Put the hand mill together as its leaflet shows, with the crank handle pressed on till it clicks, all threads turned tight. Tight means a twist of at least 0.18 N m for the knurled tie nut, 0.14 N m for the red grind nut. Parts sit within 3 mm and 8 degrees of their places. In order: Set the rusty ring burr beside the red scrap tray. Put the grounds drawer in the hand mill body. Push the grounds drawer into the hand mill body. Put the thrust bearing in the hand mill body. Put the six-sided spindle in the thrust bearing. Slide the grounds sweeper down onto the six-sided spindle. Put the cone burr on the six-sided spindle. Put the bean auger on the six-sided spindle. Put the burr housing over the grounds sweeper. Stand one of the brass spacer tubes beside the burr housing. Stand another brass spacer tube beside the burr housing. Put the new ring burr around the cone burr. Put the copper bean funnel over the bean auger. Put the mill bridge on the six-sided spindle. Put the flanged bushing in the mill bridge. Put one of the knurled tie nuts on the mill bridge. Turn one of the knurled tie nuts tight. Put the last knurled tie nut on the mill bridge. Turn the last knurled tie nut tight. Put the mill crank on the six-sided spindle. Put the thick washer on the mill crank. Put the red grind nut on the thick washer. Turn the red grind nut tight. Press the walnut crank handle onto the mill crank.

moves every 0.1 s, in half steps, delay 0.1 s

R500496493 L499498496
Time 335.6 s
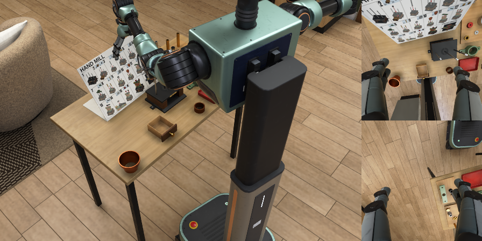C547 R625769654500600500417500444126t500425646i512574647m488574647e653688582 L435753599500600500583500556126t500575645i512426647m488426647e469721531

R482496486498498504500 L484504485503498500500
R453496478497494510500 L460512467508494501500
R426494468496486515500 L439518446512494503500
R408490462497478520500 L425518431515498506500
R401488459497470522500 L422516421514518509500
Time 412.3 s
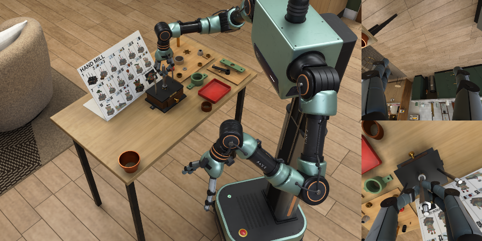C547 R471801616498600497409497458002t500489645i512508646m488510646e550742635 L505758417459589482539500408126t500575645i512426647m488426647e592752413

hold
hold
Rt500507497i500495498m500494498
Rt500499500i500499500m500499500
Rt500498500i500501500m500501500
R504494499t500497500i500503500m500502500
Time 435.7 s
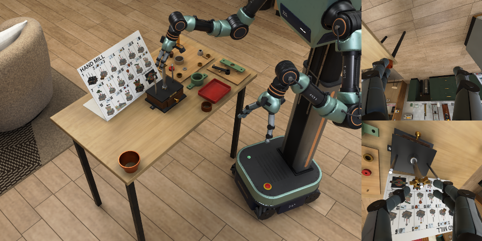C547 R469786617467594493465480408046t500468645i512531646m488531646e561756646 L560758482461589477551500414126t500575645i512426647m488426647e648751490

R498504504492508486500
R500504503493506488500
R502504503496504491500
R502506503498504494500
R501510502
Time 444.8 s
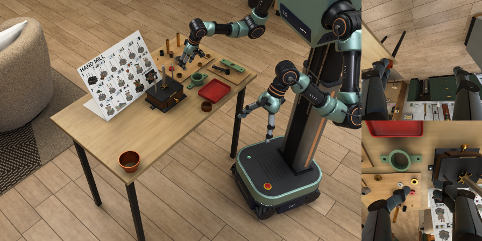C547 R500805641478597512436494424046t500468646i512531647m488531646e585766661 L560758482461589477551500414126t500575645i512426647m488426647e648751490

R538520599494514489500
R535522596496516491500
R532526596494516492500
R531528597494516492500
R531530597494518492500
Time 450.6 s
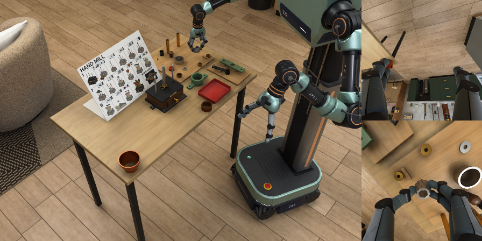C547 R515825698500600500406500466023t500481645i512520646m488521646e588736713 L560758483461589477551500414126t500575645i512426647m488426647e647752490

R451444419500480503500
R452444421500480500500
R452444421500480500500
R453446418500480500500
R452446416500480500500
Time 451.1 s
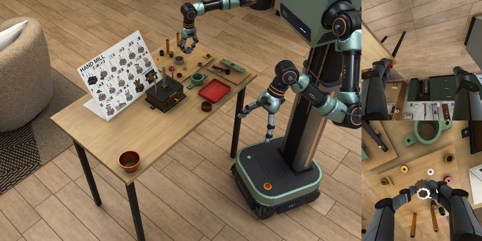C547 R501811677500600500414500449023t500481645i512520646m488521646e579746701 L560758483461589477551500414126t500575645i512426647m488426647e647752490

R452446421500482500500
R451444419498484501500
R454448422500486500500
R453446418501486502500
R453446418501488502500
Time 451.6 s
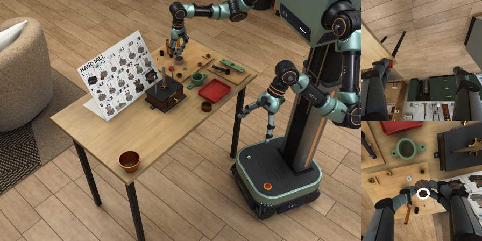C547 R488797655500600500423500436023t500481645i512520646m488521646e565752680 L560758482461589477551500414126t500575645i512426647m488426647e648752490

R454446417
R458450414500500503500
R461452412500506503500
R466458413500512503500
R470462410498516501500
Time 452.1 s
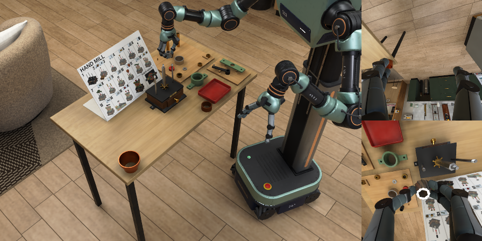C547 R476784632499600500423499436023t500481645i512520646m488521646e551749655 L560758482461589477551500414126t500575645i512426647m488426647e648751490

R479472423500520500500
R484482439501524502500
R493494465500522503500
R499500486498516501500
R502502499498508501500
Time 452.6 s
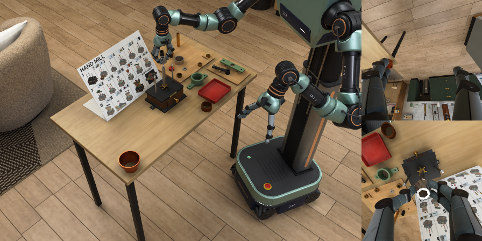C547 R471780616498600500413498451023t500481645i512520646m488521646e546742639 L560758482461589477551500414126t500575645i512426647m488426647e648751490

hold
hold
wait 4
R502498503
hold
R502496503
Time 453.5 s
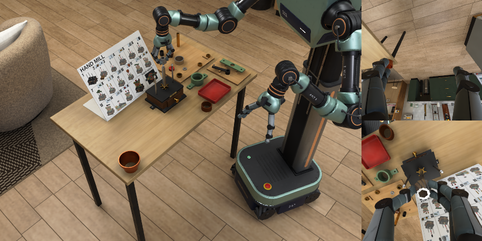C547 R471780616498600500412498453023t500481645i512520646m488521646e546742639 L560758482461589477551500414126t500575645i512426647m488426647e648751490

hold
hold
R503516500503508498500
R503532500504512495500
R501530502504510495500
R501522502503508498500
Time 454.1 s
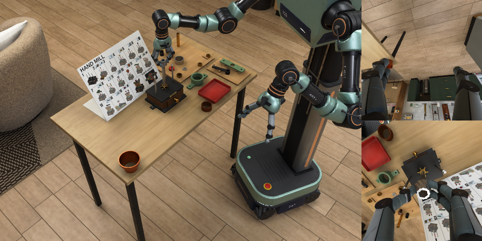C547 R471785616500600502410501457023t500481645i512520646m488521646e546742638 L560758482461589477551500414126t500575645i512426647m488426647e648751490

R503514500
R503510500
R502506503
R502506503
hold
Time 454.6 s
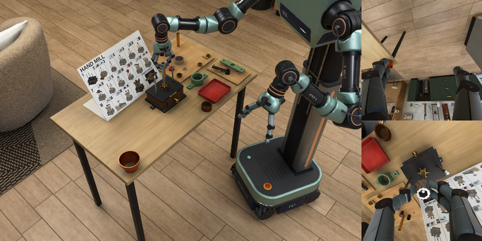C547 R471789616501600503408502460023t500481645i512520646m488521646e546742638 L560758482461589477551500414126t500575645i512426647m488426647e648751490

hold
hold
R501506502497494500500t500517493i500485494m500485495
R501516502496486501500t500515494m500486495
R501520502498484504500t500514495i500487495m500487496
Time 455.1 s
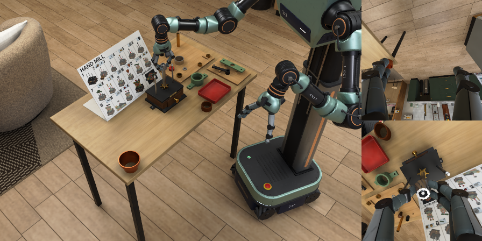C547 R470790616501600502410502457023t500481645i512520646m488521646e546742638 L560758482461589477551500414126t500575645i512426647m488426647e648751490

R501518502501484504500i500488496m500488496
R503514500505486506500t500513495m500489496
R503510500509486508500i500489496
R503508500510486510500t500513496m500490497
R503508500510488510500
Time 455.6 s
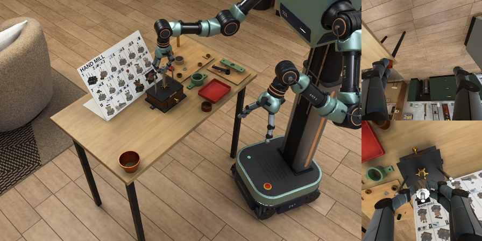C547 R470795616495600506417499445023t500480645i512520646m488520646e548745637 L560758482461589477551500414126t500575645i512426647m488426647e648751490

R504510502510488510500m500491497
R503510500510488510500
R503512500512488509500
R503510500512486509500
R504510502510486510500
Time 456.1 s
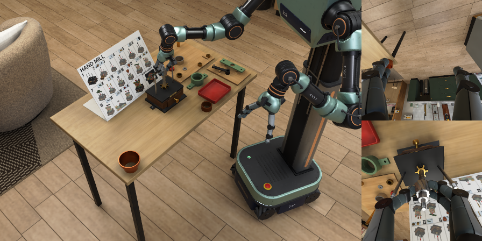C547 R470798616486598514424498436023t500480646i512520646m488520646e553748635 L560758482461589477551500414126t500575645i512426647m488426647e648751490

R504510502510488510500
R504512502510488510500
R503512500510488510500
R503512500512488509500
R501510502512486509500
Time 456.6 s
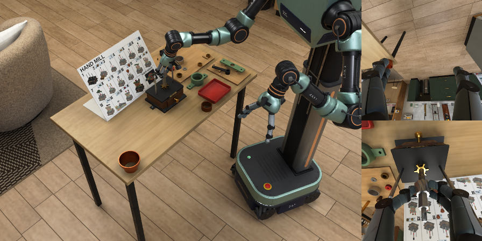C547 R471801616475595521432498427023t500480646i512520646m488520646e559752632 L560758482461589477551500414126t500575645i512426647m488426647e648751490

R502514503509488508500
R502520503508490507500
R502534503
R502544503
R501544504501500502500
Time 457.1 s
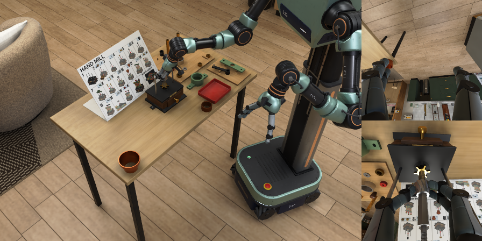C547 R471807616469592525438500421023t500480646i512520646m488520646e563754631 L561758482461589477551500414126t500575645i512426647m488426647e648751490

R500536503
R501526502
R501516504
R501512504
R501512504i500490497
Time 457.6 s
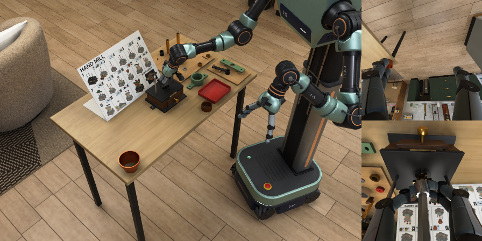C547 R471815616468591525438500421023t500480646i512520646m488520646e563754631 L561758482461589477551500414126t500575645i512426647m488426647e648751490

hold
R500502503
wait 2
Rt500509497i500492498m500494498
R500496503t500503499i500497499m500498499
Rt500499500i500501500m500501500
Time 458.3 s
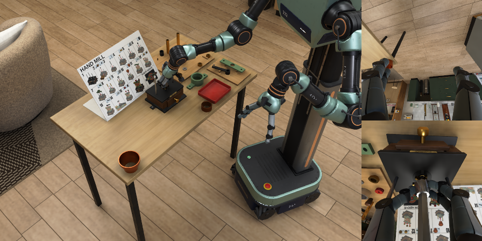C547 R471817616468591525438500421023t500480646i512520646m488520646e563754631 L561758482461589477551500414126t500575645i512426647m488426647e648751490

Rt500498500i500502500m500502500
Rt500497500i500503500m500503500
R504496502t500496500i500504500m500505500
R506486498t500493499i500507500m500505500
R512474493t500496500i500503501m500502501
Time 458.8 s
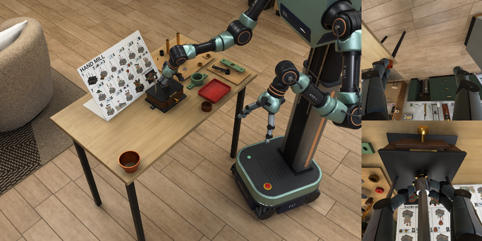C547 R471816616468591525438500421032t500476646i512524646m488524646e563754631 L560758482461589477551500414126t500575645i512426647m488426647e648751490

R519456488i500500501
R525442486500498500500
R532430489499492498500t500501500i500499500
R543428497498486497500m500501500
R557436522496490495500
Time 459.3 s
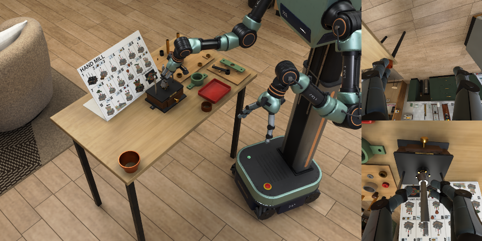C547 R476804613468592524440500420036t500472646i512526647m488525647e568757629 L560758482461589477551500414126t500575645i512426647m488426647e648751490

R570448550497500492500
R568466577497512492500
R559482591496522495500
R552492601496528495500
R543500603496532495500
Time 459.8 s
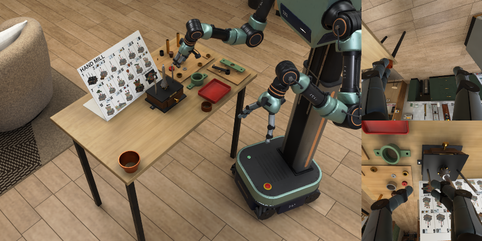C547 R493792629473594522436499424036t500473646i512526647m488526647e579764640 L561758482461589477551500414126t500575645i512426647m488426647e648751490

R536504601498534497500
R534504597499536496500
R526504581498532497500
R519504561499528498500
R511502534499522498500
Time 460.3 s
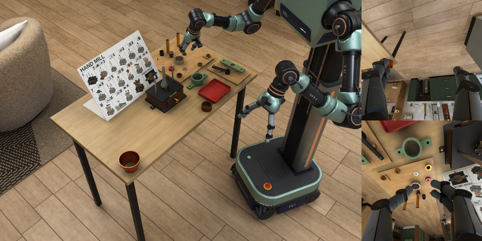C547 R502793653483595526416500446036t500473646i512526647m488526647e581763668 L560758482461589477551500414126t500575645i512426647m488426647e648751490

R506500515499518498500
R504498505
hold
hold
hold
B502501500
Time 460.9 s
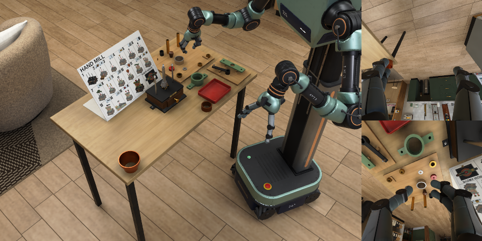C547 R503794656486595527411500455036t500473646i512526647m488526647e580762673 L560758482461589477551500414126t500575645i512426647m488426647e647752490

B509503498
B519505496
B530508494
B539511493
B547514491
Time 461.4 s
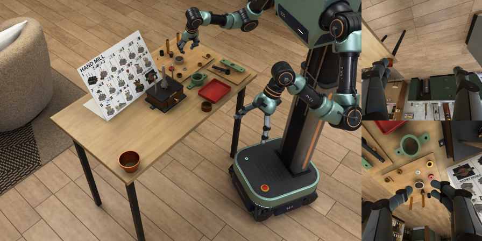C547 R499793654486595527410499456036t500473646i512526647m488526647e575762669 L554757480461589477550500413126t500575645i512426647m488426647e640752486

B553515489
B559517488
B561517488
B563518488
B564518487
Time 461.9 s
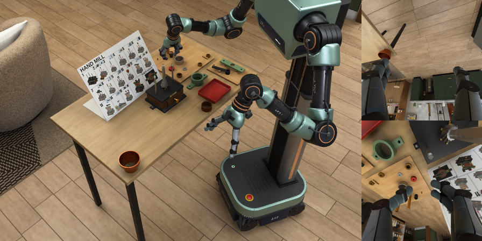C547 R475794641488595528409500459036t500473646i512526647m488526647e553762654 L524758465460589479547500411126t500575645i512426647m488426647e611752468

B563518487
B559517489
B554516490
B547513490
B540511492
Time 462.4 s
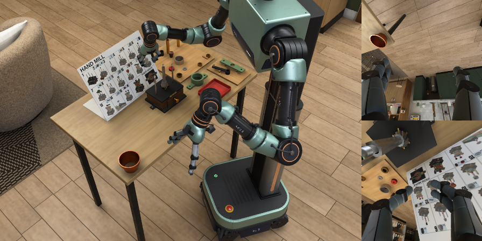C547 R449794629489595528407500463036t500473646i512526647m488526647e528762638 L490758450460589481543500410126t500575645i512426647m488426647e578751449

B532509494
B522507496
B512503497
hold
hold
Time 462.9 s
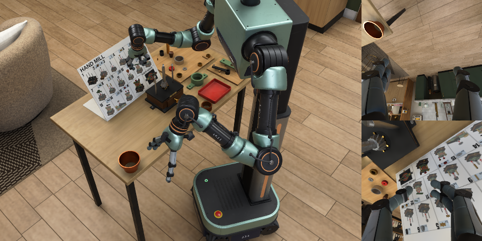C547 R437794623490595529406500465036t500473646i512526647m488526647e516762632 L474758444459589482541500409126t500575645i512426647m488426647e562751441

hold
hold
hold
hold
hold
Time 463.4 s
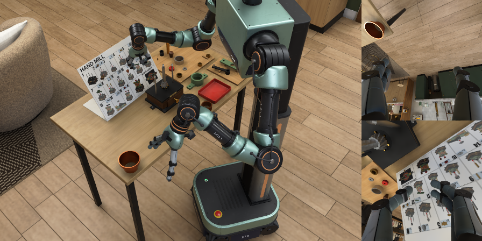C547 R438794624489595529406500465036t500473646i512526647m488526647e516762631 L475758445459589481541500409126t500575645i512426647m488426647e562752442

hold
hold
hold
R520508517497508500500
R542520536496518498500
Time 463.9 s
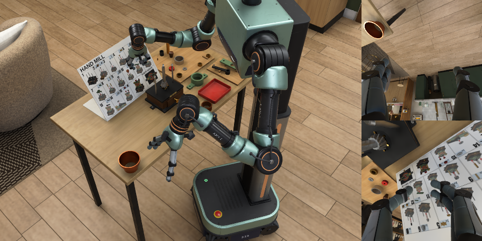C547 R438794624489595529406500465036t500473646i512526647m488526647e516762631 L475758445459589481541500409126t500575645i512426647m488426647e562751442

R561528554496524498500
R570532563494528499500
R573534567493530500500
R573536567493532500500
R568536567494532499500
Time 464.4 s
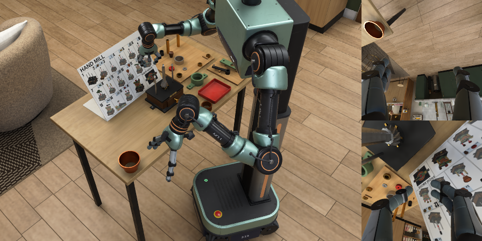C547 R451800636496596527401500484036t500473646i512526647m488526647e528752655 L474758445459589481541500409126t500575645i512426647m488426647e562751442

R566538568494532499500
R561538571493532500500
R558540577491534502500
R546540578491534502500
R533542583491534502500
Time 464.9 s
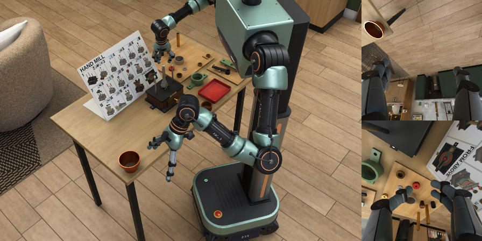C547 R470812656503598521401499516036t500473646i512526647m488526647e533724679 L474758445459589481541500409126t500575645i512426647m488426647e562752442

R513540583490534503500
R496534584490534503500
R482526589491536504500
R474518588490536507500
R471512585492534506500
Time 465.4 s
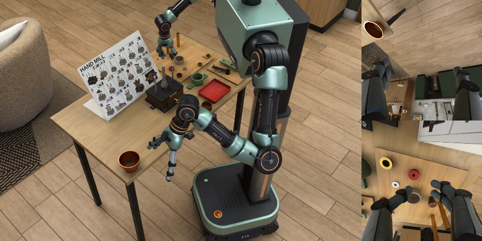C547 R472822678506599511412500547036t500473646i512526647m488526647e530714682 L474758445459589481541500409126t500575645i512426647m488426647e562752442

R473506581494532505500
R477504575495534506500
R478502574495534506500
R485502559496530505500
R490502543499526506500
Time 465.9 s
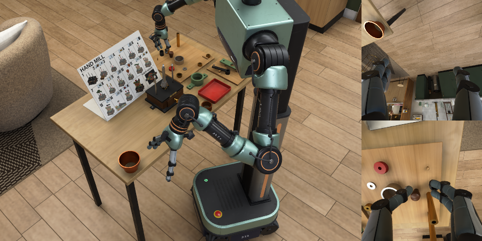C547 R465825700503600502431501573036t500473646i512526647m488526647e527723678 L474758445459589481541500409126t500575645i512426647m488426647e562752442

R495504526501520504500
R498504514500514503500
hold
hold
hold
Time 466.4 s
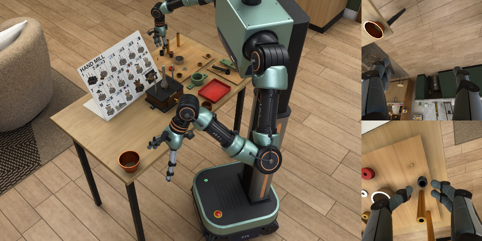C547 R463826707500600500444500583036t500473646i512526647m488526647e524727676 L474758445459589481541500409126t500575645i512426647m488426647e562752442

hold
R502498499
R500498497
R502498496500502500500
hold
hold
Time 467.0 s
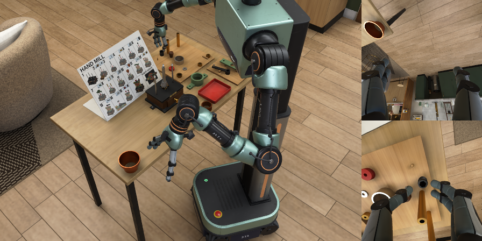C547 R462826707500600500444500583036t500473646i512526647m488526647e524727676 L474758445459589481541500409126t500575645i512426647m488426647e562752442

R502496499
R502498499
R503504500500506500500
R501510502500514500500
R500514500500518500500
R500514500501518502500
R503518500501514502500
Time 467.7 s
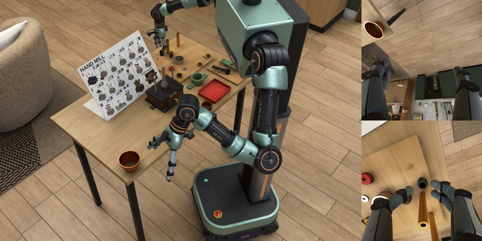C547 R462828707500600500452500588036t500473646i512526647m488526647e523730674 L474758445459589481541500409126t500575645i512426647m488426647e562752442

R503520500500510500500t500505500i500495500m500495500
R502520499500506500500t500506500m500494500
R502518499t500506500i500495500
R502512499t500506500i500495500m500494500
Rt500506500i500495500m500494500
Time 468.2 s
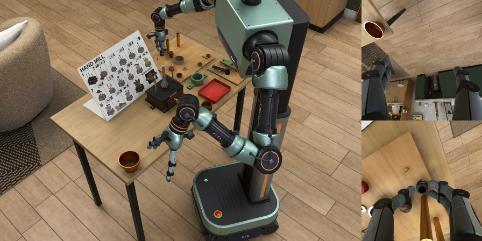C547 R462834707500600500459500591026t500478646i512522647m488522647e520735670 L474758445459589481541500409126t500575645i512426647m488426647e562752442

Rt500506500i500495500m500494500
Rt500501500i500495500m500499500
Rt500505498i500497499m500496498
Rt500513495i500491497m500490496
Rt500520491i500487494m500484494
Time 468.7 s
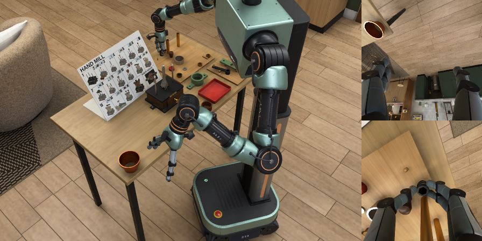C547 R462835707500600500459500591019t500482646i512517647m488518647e520735669 L474758445459589481541500409126t500575645i512426647m488426647e562752442

Rt500516493i500489496m500487496
hold
R502494499i500489496
R502486499m500487495
R503476500
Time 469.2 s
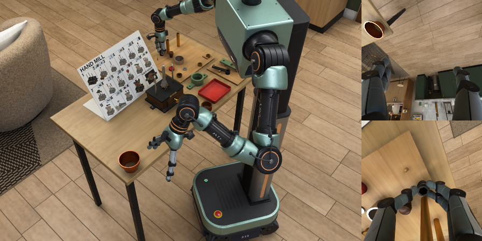C547 R462835707500600500459500591016t500484645i512517647m488517647e520735670 L474758445459589481541500409126t500575645i512426647m488426647e562752442

R504472499
R503474498
R502482499
hold
hold
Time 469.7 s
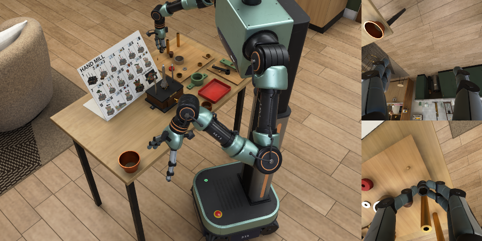C547 R462829707500600500459500591016t500484645i512517647m488517647e523730674 L474758445459589481541500409126t500575645i512426647m488426647e562752442

hold
R508482484500492500500
R518470464500482500500
R529478438500474500500
R536492415500470500500t500517493i500487495m500485495
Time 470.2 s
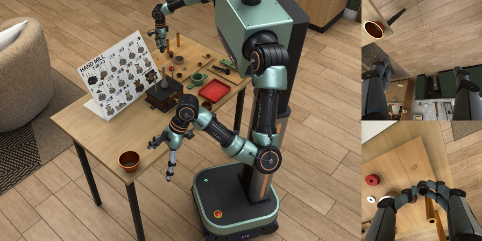C547 R464826702500600501451499587016t500484645i512517647m488517647e526725677 L474758445459589481541500409126t500575645i512426647m488426647e562752442

R538500401498470501500t500518492i500486494m500484494
R536504398498472501500t500520491i500484494m500483494
R530504397500472500500t500521490i500484493m500482493
R524500399500472500500
R518492398497472500500
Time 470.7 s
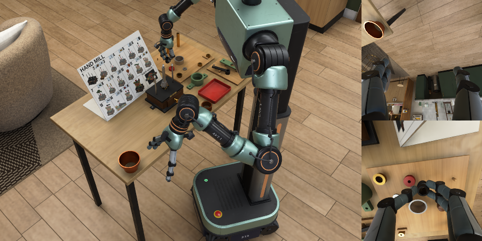C547 R473827676499600501430499571015t500484645i512516646m488517647e532715682 L474758445459589481541500409126t500575645i512426647m488426647e562752442

R511482402497474500500t500519492i500486495m500484494
R499468406500476500500t500515494i500489496m500487495
R485454411500480500500
R476442418500482500500
R470432427500486500500
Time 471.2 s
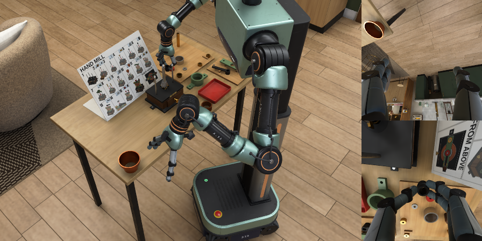C547 R472819650499600500416499554016t500484645i512516646m488517647e534719681 L474758445459589481541500409126t500575645i512426647m488426647e562752442

R467426437500490500500
R468422441498492501500
R471418445498494501500
R476418448t500516493i500488495m500486495
R486416445500502500500t500517493i500487495
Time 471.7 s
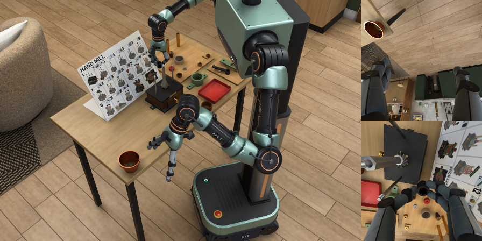C547 R463799634498600500412498547016t500484645i512516646m488517647e528721680 L474758445459589481541500409126t500575645i512426647m488426647e562752442

R499414443500508500500t500519491i500485494m500484494
R518418441500514500500t500521490i500484494m500482493
R534430442500520500500
R539454453500524500500
R536474465500524500500
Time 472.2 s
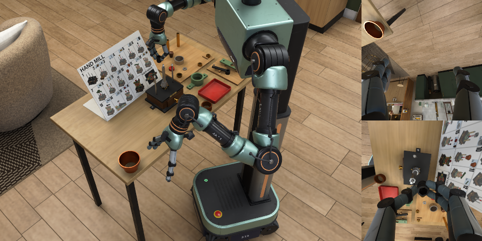C547 R466778619498600501418498557015t500484645i512516646m488517647e523726676 L474758445459589481541500409126t500575645i512426647m488426647e562752442

R526494481500520500500
R512506493500514500500
R504506499500508500500
R503502500
hold
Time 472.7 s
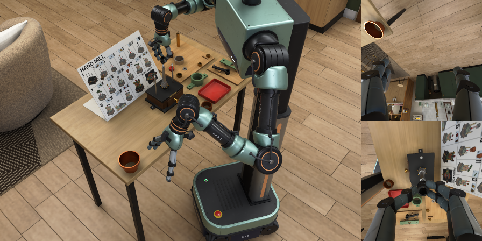C547 R470778615498600501426498568015t500484645i512516646m488517647e525734672 L474758445459589481541500409126t500575645i512426647m488426647e562752442

hold
hold
hold
Rt500515494i500488496m500487495
hold
R501500502
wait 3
R503514500500504500500
